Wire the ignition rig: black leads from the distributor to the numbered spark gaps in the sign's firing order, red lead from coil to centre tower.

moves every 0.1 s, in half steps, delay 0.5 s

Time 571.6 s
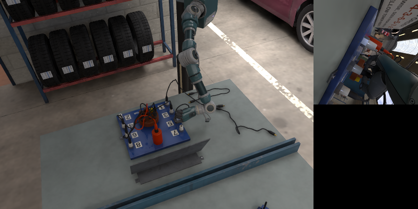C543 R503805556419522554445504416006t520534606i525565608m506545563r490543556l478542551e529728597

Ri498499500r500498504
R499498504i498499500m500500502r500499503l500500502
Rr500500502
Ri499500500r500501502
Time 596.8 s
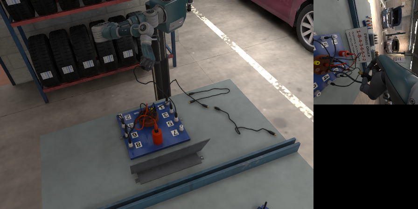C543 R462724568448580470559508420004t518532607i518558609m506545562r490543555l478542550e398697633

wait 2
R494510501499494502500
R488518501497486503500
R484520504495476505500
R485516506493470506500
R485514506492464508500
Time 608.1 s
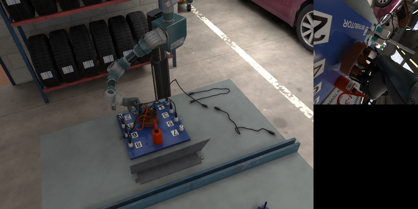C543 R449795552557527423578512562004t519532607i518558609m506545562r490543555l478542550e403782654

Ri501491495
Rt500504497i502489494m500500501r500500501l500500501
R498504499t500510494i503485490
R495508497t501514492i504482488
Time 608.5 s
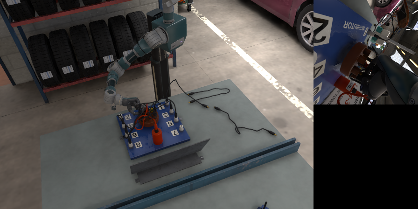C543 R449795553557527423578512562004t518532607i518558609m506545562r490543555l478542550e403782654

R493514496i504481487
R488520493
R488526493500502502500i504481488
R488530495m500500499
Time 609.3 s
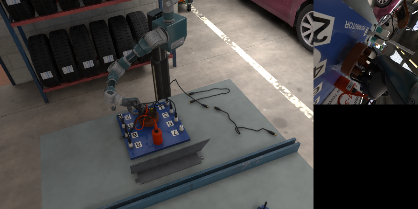C543 R449796552558526423578511562004t517533606i518558609m506545563r490543556l478542551e403782653

R490522492
hold
hold
R490520494
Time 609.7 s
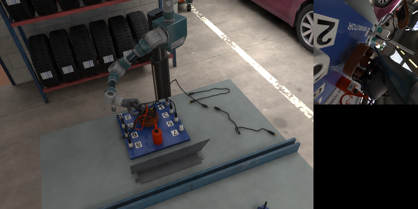C543 R449798552557526422578511561003t516534606i518559609m506545562r490543556l478542551e403783653

R493516496
R495506497
hold
R488516493
R488524493
R490526494
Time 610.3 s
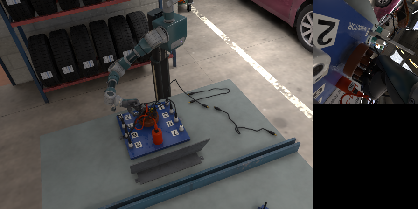C543 R449798552557526422578511562003t516534606i518559609m506545562r490543556l478542551e403783653

R492528492
R491528488
R489526488
hold
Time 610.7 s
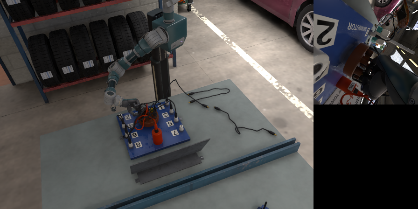C543 R448797552557527423578511562003t516534606i518559609m506545562r490543556l478542551e403783653

R490518494
hold
hold
hold
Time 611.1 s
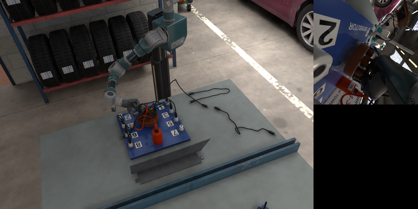C543 R448799552557527423578511562003t516534606i518560609m506545562r490543556l478542551e404783653

R495508497
R500500500
R500498502
R500498502
R500498502
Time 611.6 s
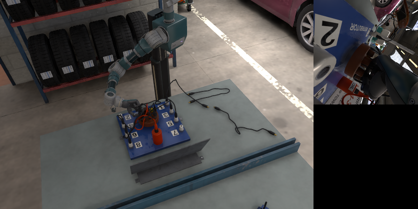C543 R448799552557527423578511562003t516534606i518560609m506545562r490543556l478542551e404783653

hold
hold
R498500500
R498502500t501510494i503485491
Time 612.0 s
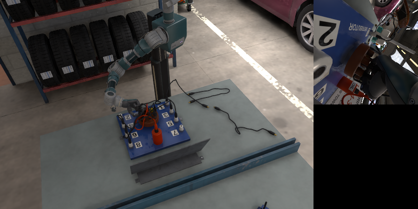C543 R449798552557528422578511561003t517534606i518559609m506545562r490543556l478542551e403783654

Rt500504498i501494497
R498500500t500499500i499500500
Ri499501500
Rt500498500i500502500
Rt500497500i500502499
Rt499494500i499506499m500499502r500499501l500499501
Rt499494501i499508498m500499506r500498504l500500503
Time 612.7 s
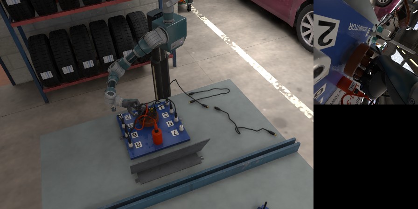C543 R449798552557527422578512561004t518533606i519559609m506545562r490543556l478542551e403783654

R502500501t499497500i499506499m500500507l500499504
Ri500501499m500500506r500497504l501498506
Rm500500506r500499505
Rl501500502
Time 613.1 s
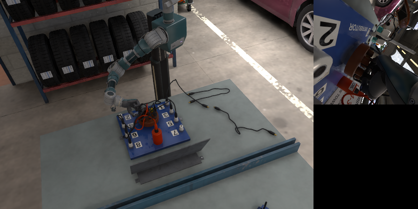C543 R448798552556527422578512561007t518531606i518562609m506545562r490543556l478542551e403783654

R499498504i500499500m500500503r500501503l501500502
R488492519m500500502r500500502
R478486536r500500502
R474484542l500499501
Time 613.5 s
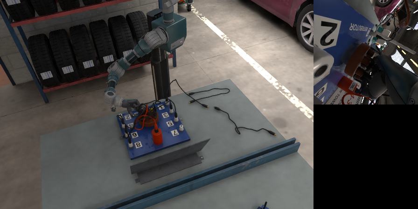C543 R448798552556527422578512561015t517526606i517569608m506544569r490541560l478541555e403783654

R478486536
R489492521
hold
R502500500
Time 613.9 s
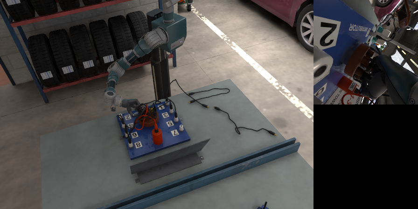C543 R447798553557527422578512561014t517527606i517567608m506544573r490540565l479540559e403783655

hold
hold
R500496502
R500486502e501488496
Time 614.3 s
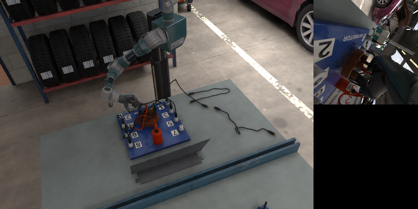C543 R443795560556527422578512561014t517527606i517567608m506544574r490540566l479539560e401783662

R502474501e501474496
R502460501e501460496
R502450501e499454496
R502446501e499452494
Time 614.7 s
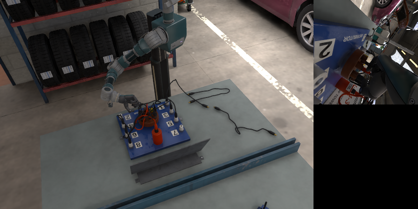C543 R443795560557527422578512561014t517527606i517567608m506544574r490540566l478539560e401783661

R502448501e499454494
R502456501e501458496
R502458501e501458496
R502458501e501458496
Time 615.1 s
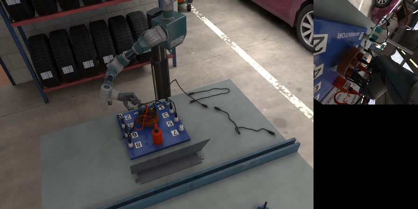C543 R443789560557527422578512561014t517527606i517567608m506544574r490540566l479539560e401778662

R502458501e501458496
R502456501e501458496
R502458501e501458496
R502458501e501456496
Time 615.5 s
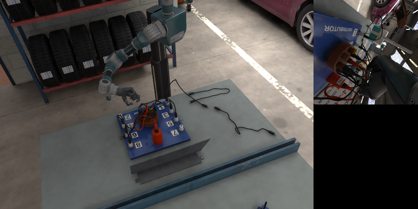C543 R443779560557527422578512561014t517527606i517567608m506544574r490540566l479539560e401769661

R502458501e501456496
R502456501e501456496
R502456501e501456496
R502460501e501456496
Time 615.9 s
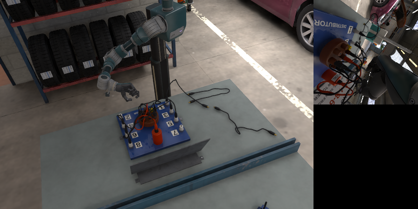C543 R443771560557527422578512561014t517527606i517567608m506544574r490540566l478539560e401761661

R502468501e503460495
R502482501e503476495
hold
hold
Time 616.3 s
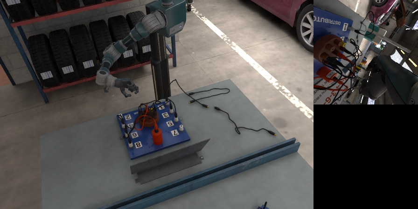C543 R443762560557527422578512561014t517527606i517567608m506544574r490540566l478539560e401752662

hold
hold
B501501500
B506506500
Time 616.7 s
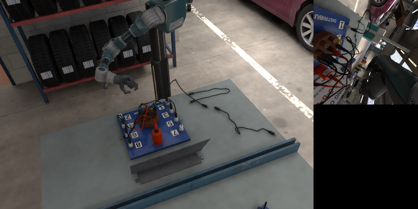C543 R443757560557527422578512561014t517527606i517567608m506544574r490540566l479539560e401744662

B515515500
B526525499
B536534499
R510498499 B543541500
B547546500
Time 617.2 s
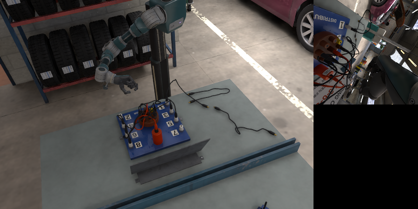C543 R443757560557527422578512561014t517527606i517567608m506544574r490540566l478539560e401744662

B548547500
B547546499
B543542499
B538536499
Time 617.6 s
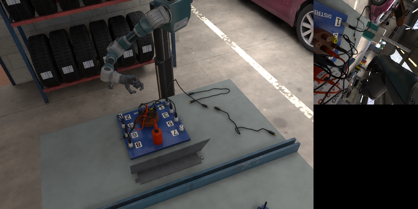C543 R454757559556527422578512561014t517527606i517567608m506544574r490540566l479539560e413744661

B530528499
B520519500
B509509500
hold
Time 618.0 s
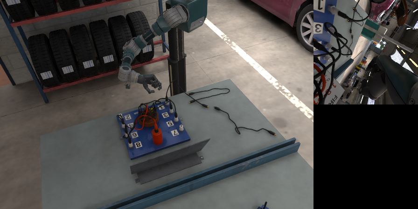C543 R482757557556527422578512561014t517527606i517567608m506544574r490540566l479539560e440744659

hold
hold
hold
hold
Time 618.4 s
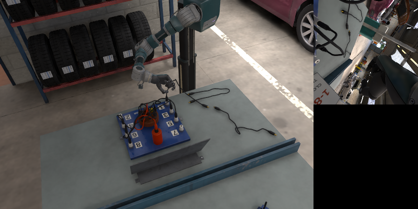C543 R500757555556528422579512561014t517527606i517567608m506544574r490540566l479539560e458744657

hold
hold
hold
hold
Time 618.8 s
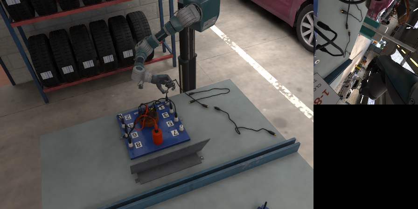C543 R498757556556527422579512561014t517527606i517567608m506544574r490540566l479539560e458744658

hold
R514500507503502503500
R526500512508504508500
R533504514517506516500
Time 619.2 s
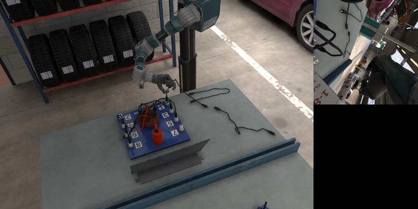C543 R499757556556527422579512561014t517527606i517567608m506544574r490540566l479539560e458744658

R535506514522506521500
R536510513525508525500
R539512515527510526500
R541512514529510526500
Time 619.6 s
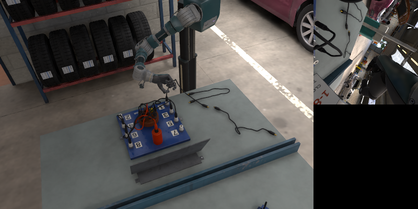C543 R501757556555529422579512560014t517527606i517567608m506544574r490540566l479539560e458744658

R540510512529510526500
R538512511529510526500
R535512510529510526500
R535512510529510526500
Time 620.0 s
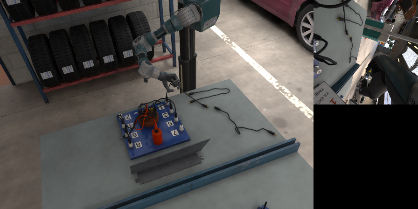C543 R507760559546548425580515558014t517527606i517567608m506544574r490540566l479539560e455738658

R537512509529510524500
R537514509529510524500
R537514509531510523500
R535514508531510525500
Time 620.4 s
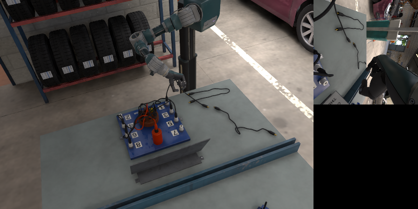C543 R514763561530570435581517556014t517527606i517567608m506544574r490540566l479539560e451727652

R537516507531510523500
R537518507531510523500
R539518509532510521500
R542520510532510521500
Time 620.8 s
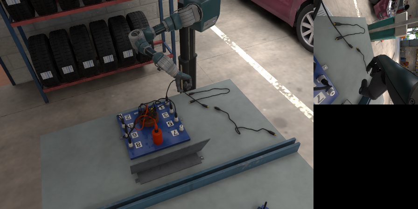C543 R521767563513585449582519554014t517527606i517567608m506544574r490540566l479539560e452716641

R544524510532508521500
R546528511532508521500
R550532512534508520500
R557538514535506516500
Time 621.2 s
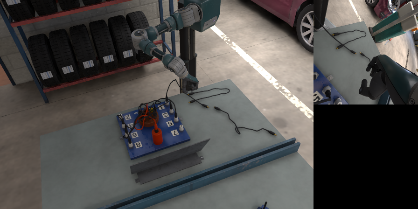C543 R527771565496595469582521553014t517527606i517567608m506544574r490540566l479539560e458708626

R565546519536502513500
R572554523534498510500
R579564527533496508500
R582570531528492503500e609548452
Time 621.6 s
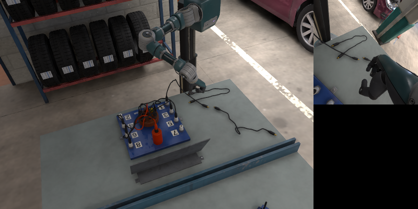C543 R536776567481598493582520553014t517527606i517567608m506544574r490540566l479539560e469702610

R580574531522488498500e601558466
R572580531516486496500e599562475
R565584529511486495500
R552582524507488496500
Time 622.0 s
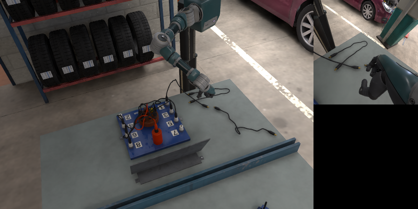C543 R549786571472594517581514557014t517527606i517567608m506544574r490540566l479539560e489700595

R535576518505492497500e563572505
R519562510e542560510
R508546506
R501522504
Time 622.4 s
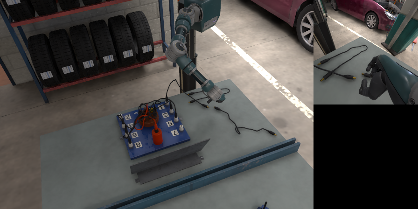C543 R565802577470591529576505565014t517527606i517567608m506544574r490540566l479539560e510710587

hold
R500500502
R500498502500498500500
hold
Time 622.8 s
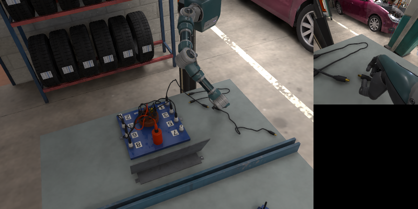C543 R572816580470590531573501568014t517527606i517567608m506544574r490540566l479539560e523723588

hold
hold
hold
hold
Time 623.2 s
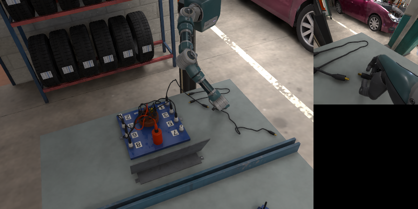C543 R572819580470590531573501568014t517527606i517567608m506544574r490540566l479539560e524725588

R497498505
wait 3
R508502506498500499500
R513506509497500497500
R513512509499500494500
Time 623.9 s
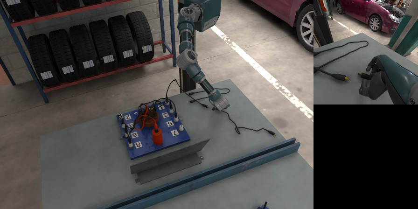C543 R572818580470590531572501569014t517527606i517567608m506544574r490540566l479539560e524725588

R508516506
R503522503
R501526504
R501524504
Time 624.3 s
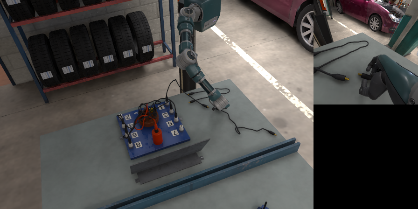C543 R572819580470591530573501569014t517527606i517567608m506544574r490540566l479539560e524725588

R501518504
hold
hold
hold
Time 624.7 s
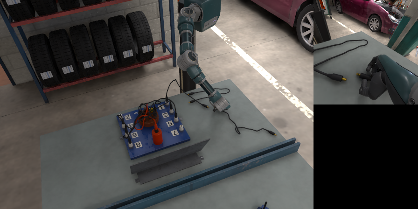C543 R574823581472591530573499569014t517527606i517567608m506544574r490540566l479539560e526728589

Rt501505500i501495500
hold
Ri501495500
Rt500502500i500495500
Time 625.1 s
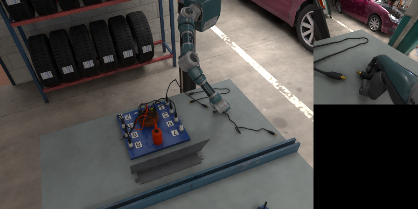C543 R574826581473591530573499569014t517527606i517567608m506544573r490540566l479539560e528731590

Rt499497500i500495500
Ri500495500
Rt500499500i500499500
Rt501507497i501494496m500500499r500500499l500500499
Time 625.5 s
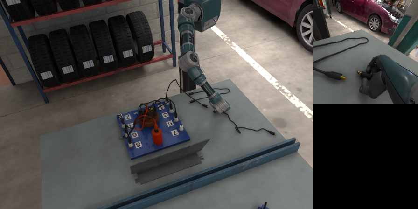C543 R574826581473591530573499569008t518530606i518563608m506544573r490540566l479539560e528731590

Rt502515494i503489493m500500497r500500497l501500497
Rt502518491i503485490
R499496504t502516492m500500497r500500497l501501497
R499488504t502517492i501484491m500500497r500500497l501501497
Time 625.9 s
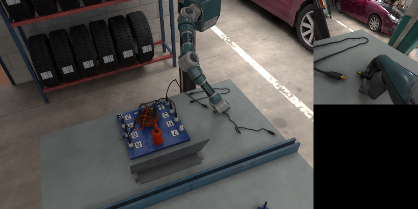C543 R574826581473591530573499569008t517528606i518559608m506544573r490540566l479539560e528731590

R499478504t502512495i501487494m500500497
R500466502t501507497i500491496m500500497r500500497l500500498e490476492
R500456502t501506497i501492496m500500497r500500497l500500498e483468492
R499446502m500500497l500500498e477462491
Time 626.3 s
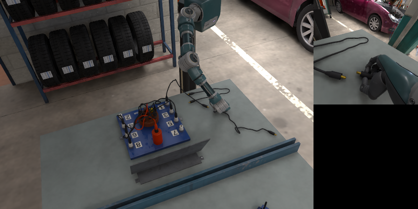C543 R574826581473591530573499569003t517532605i521558607m506544570r490540563l479539557e528731590

R497442505i502491495m500500497r500501497l500501498
R499446504
R501462504
R500480502m500501499r499501499l500501499
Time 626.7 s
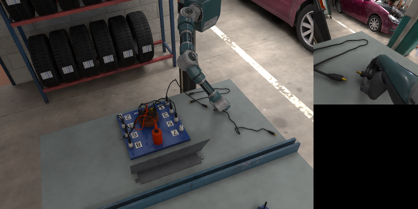C543 R574821581472591530573499569003t518533606i518558608m506544567r490540560l479540554e526728589

R501494504500500500500
hold
Rr500502499
R497496503
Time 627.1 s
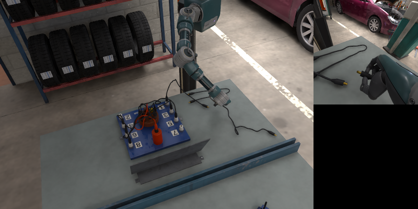C543 R574811581473591530573499569003t518533606i519559608m506544564r490541557l479541552e520721587

R491484498496502499500
R482470494492506500500
R475466490484514500500
R468470489477520500500
R465476486471524499500
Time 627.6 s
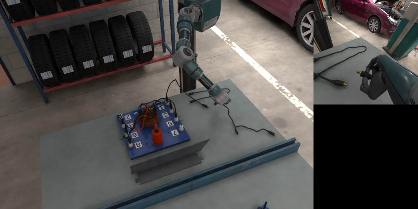C543 R574809581473591530573499569004t518533606i519559608m506545563r490542556l478542551e519719587

R465480484469526500500e428462518
R469484483469526500500e435468521
R471486485469526500500e438472524
R473488484467526500500
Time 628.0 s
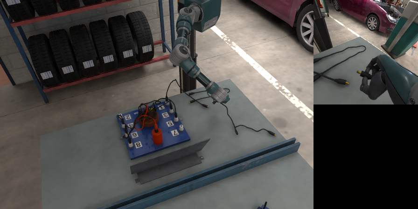C543 R571805580474593526575503566004t518533606i519559608m506545563r490543556l478542551e513715587

R473490482468526502500
R475492482468526502500
R475494484469526502500
R477494483469526502500
